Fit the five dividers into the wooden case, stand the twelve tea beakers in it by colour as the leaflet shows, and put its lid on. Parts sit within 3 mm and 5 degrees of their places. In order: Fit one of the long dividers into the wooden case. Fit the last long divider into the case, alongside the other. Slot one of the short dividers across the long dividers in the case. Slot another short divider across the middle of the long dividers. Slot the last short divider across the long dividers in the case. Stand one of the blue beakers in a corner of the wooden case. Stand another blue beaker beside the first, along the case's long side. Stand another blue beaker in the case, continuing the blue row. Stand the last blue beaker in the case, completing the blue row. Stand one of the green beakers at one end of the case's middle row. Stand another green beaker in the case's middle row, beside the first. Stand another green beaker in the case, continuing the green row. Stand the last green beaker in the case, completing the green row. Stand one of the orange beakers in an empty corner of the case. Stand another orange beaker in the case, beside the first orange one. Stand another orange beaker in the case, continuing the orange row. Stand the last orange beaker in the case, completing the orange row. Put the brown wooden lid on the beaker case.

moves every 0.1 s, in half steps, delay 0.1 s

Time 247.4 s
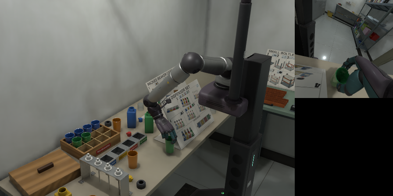C525 R530731609515598510556500417046t515516624i524577625m506577625r490542557l478540552e552616593

R471430508500510500500
R448436514500518500500
R424446519500530500500
R405454524500540500500
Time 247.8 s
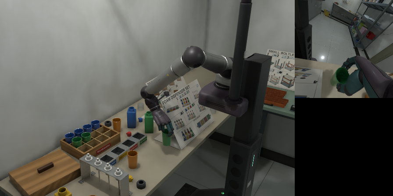C525 R524719610515598509551500414046t515516624i524577625m506577625r490542556l478541551e554609594

R401464525500546500500
R405470524500550500500
R414478523500550500500
R419482522499550502500
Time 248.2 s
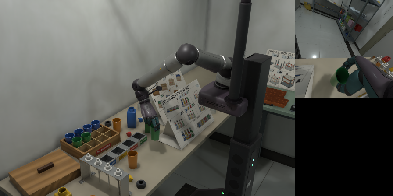C525 R508714614518598505526500403046t515516624i524577625m506577625r490542556l478541551e548609602

R421486521499548502500
R425486522499548502500e478510527
R427488520499548502500
R430490519499550502500
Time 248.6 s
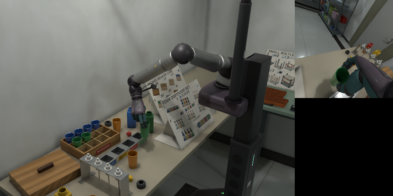C525 R494711618518598500498500400046t515516624i524577625m506577625r490542556l478541551e543610608

R430490517500550500500
R432490518500550500500
R432492518499548502500
R434492518501548502500
